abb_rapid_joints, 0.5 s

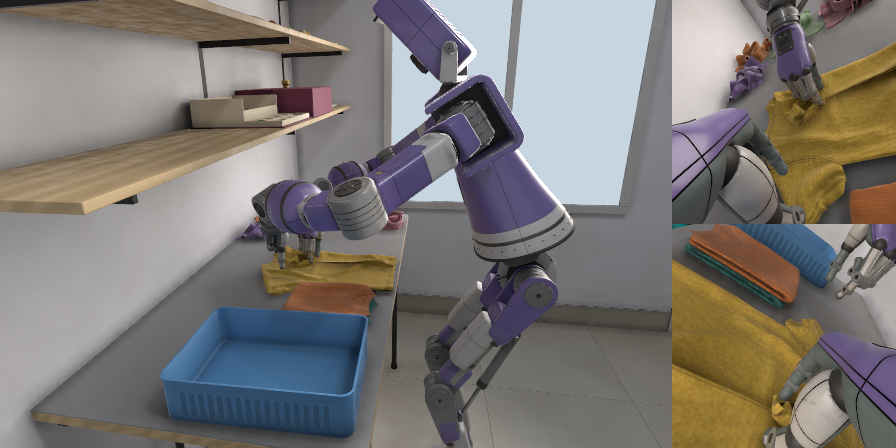R joints 71 37 -68 84 85 -53 -48, 484 -79 28, 0 0 -100, 17 99 0, 19, tips 15 23 125, 15 70 126, 7 43 74, -10 40 66. L joints 80 47 -71 90 90 -53 -38, 515 135 104, 0 0 -100, -35 94 0, 21, tips 15 -21 124, 15 -72 126, 7 -43 74, -10 -40 66. Torso joints 453. Base. Camera 130 1168 569, 21 -93 -32, -98 -21 -3
T_ROB_R: MoveAbsJ [70.7,37.3,-68.4,84.2,85.3,-52.6,-48.5], vmax, fine, tool0;
T_ROB_R: g_MoveTo 18.8;
T_ROB_R: Set_thumb [15.3,23.1,124.7];
T_ROB_R: Set_index [15.4,70.5,125.9];
T_ROB_R: Set_middle [6.7,43.3,74.4];
T_ROB_R: Set_ring [-9.8,39.8,66.4];
T_ROB_L: MoveAbsJ [80.4,47.2,-70.9,90.4,89.7,-52.7,-37.6], vmax, fine, tool0;
T_ROB_L: g_MoveTo 21.4;
T_ROB_L: Set_thumb [14.9,-21.4,124.4];
T_ROB_L: Set_index [15.3,-72.2,125.6];
T_ROB_L: Set_middle [6.6,-43.5,74.3];
T_ROB_L: Set_ring [-9.8,-40.5,66.1];
Set_torso [452.5];
Set_base [0.0,0.0,0.0];

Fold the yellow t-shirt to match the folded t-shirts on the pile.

T_ROB_R: MoveAbsJ [70.5,37.0,-68.5,83.6,85.2,-52.3,-48.9], vmax, fine, tool0;
T_ROB_R: g_MoveTo 11.3;
T_ROB_R: Set_thumb [15.3,29.1,123.6];
T_ROB_R: Set_index [15.4,63.5,124.9];
T_ROB_R: Set_middle [6.7,43.2,73.4];
T_ROB_R: Set_ring [-9.8,40.8,65.4];
T_ROB_L: MoveAbsJ [80.4,47.0,-70.7,89.7,89.9,-52.7,-38.2], vmax, fine, tool0;
T_ROB_L: g_MoveTo 21.0;
T_ROB_L: Set_thumb [15.2,-21.5,124.8];
T_ROB_L: Set_index [15.3,-72.3,125.6];
T_ROB_L: Set_middle [6.5,-43.6,73.7];
T_ROB_L: Set_ring [-9.8,-40.6,66.6];
Set_base [0.0,0.2,0.0];
